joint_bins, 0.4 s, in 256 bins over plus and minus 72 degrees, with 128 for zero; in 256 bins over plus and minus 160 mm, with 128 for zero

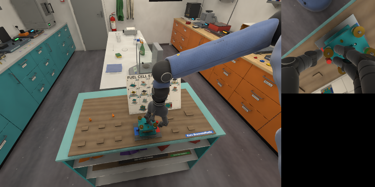R joints 106 34 -115 133 -69 -2 131, 540 -125 144, 1 0 -100, 58 82 1, 23, tips 0 -23 177, 15 22 178, -15 22 178. Torso joints 771. Base. Head -4 42. Camera 140 -11 754, 74 -4 -67, -6 -100 0

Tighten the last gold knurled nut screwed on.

129 128 126 128 130 128 54 40 128 127 128 128 128 128 128 128 128 128 128 128 128 128 128
